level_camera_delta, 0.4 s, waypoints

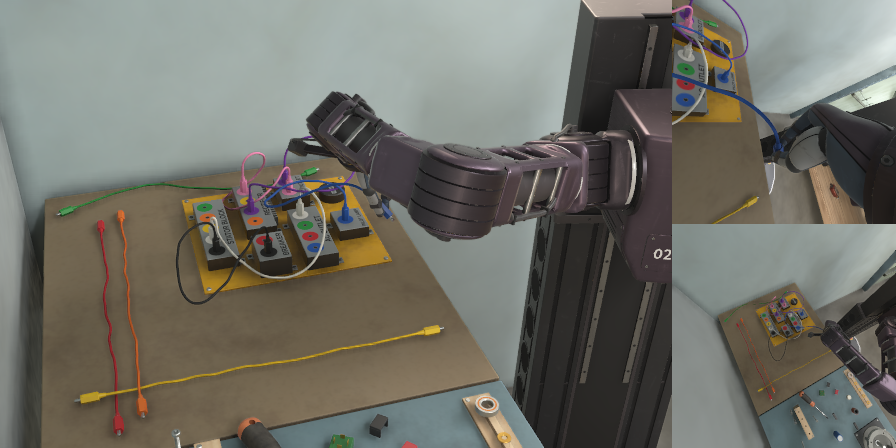R 62 654 1052, 15 99 -8, 52 -1 85, 1, tips 12 29 104, 13 48 105, 6 38 53, -9 36 47, -18 35 43. Base. Camera 829, -1 55 84, 100 1 0

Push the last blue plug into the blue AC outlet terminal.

R465475534519509529499t501512496i502490497m500500500r500500500l500500500 B500500500
